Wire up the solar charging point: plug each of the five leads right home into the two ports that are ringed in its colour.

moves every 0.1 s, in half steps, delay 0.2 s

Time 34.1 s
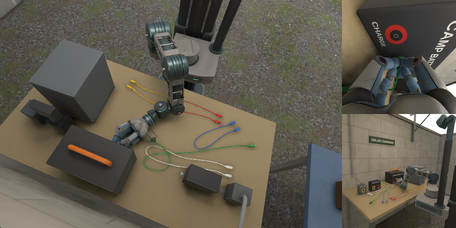C565 R458716313424507436449433554006t500491658i510500658m500516656r482500657e519659380

R500502500t500503497i493500495m500494497r508500496
R500502502t500494499i504500498m500501499r501500499
R500500502t500487500i511500500m500506501r496500501
R501500504i511500500m500506501r495500500
R504500507t500492501m500506502r496500501
R508498508r497500500
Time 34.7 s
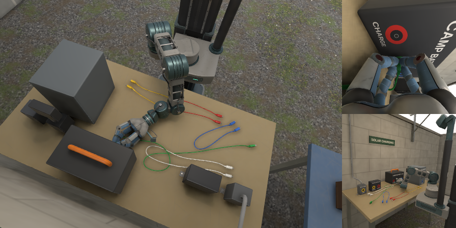C565 R458717313424507436448433554021t500480657i518500657m500520657r479500657e519659380

R511496512m500501500
R516494515
R521492520
R525490525r501500500
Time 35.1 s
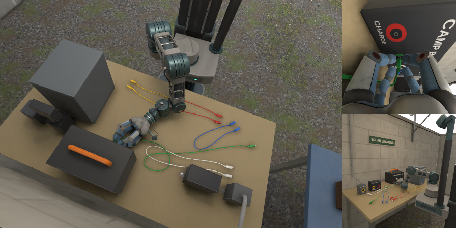C565 R461716316424507436448433554026t500478658i522500657m500523658r476500657e521658382

R527488528
R529484526
R520490516
hold
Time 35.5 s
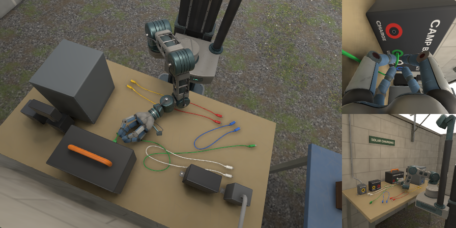C565 R466713322424507435448433553026t500478658i522500657m500523657r477500657e526655386

hold
hold
R497492497497502488500
R492484492494502475500
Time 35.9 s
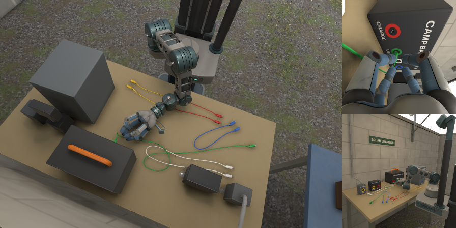C565 R467713322424507436448433554026t500478658i522500657m500523657r477500657e527655387

R487480489491502463500
R486478485489504455500
R485480487488504451500
R485482489485504448500
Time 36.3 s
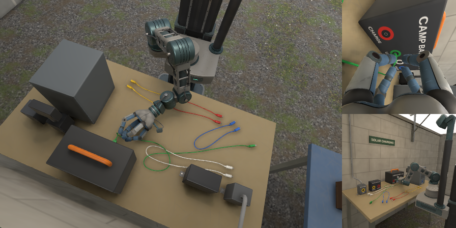C565 R465709319427525437433456560026t500478658i522500657m500523657r477500657e520641392

R486488493485504448500
R487492497485506448500
R487496499484506450500
R488500501484506450500
